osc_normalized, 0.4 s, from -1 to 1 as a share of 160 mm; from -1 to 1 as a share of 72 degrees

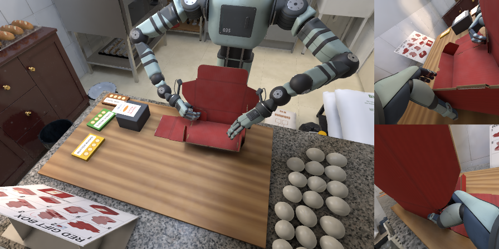R 392 -87 807, -26 90 -36, 96 29 2, 3, tips 13 32 103, 17 46 103, 5 48 104, -10 47 101. L 496 111 864, 0 -17 -99, -68 72 -13, 81, tips 13 10 103, 18 -89 104, 3 -90 105, -11 -90 102. Base. Camera 1075 94 1514, -63 -22 -75, -31 95 -2

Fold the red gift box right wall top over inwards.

[-0.002, 0.004, 0.017, 0.000, 0.000, 0.000, 1.00, 0.000, 0.000, 0.000, 0.000, 0.000, 0.000, 0.000, 0.000, 0.000, 0.000, 0.000, 0.000, 0.139, -0.025, -0.020, 0.067, 0.067, 0.083, -1.00, 0.000, 0.000, 0.000, 0.000, 0.000, 0.000, 0.000, 0.000, 0.000, 0.000, 0.000, 0.000, 0.000, 0.000, 0.000]
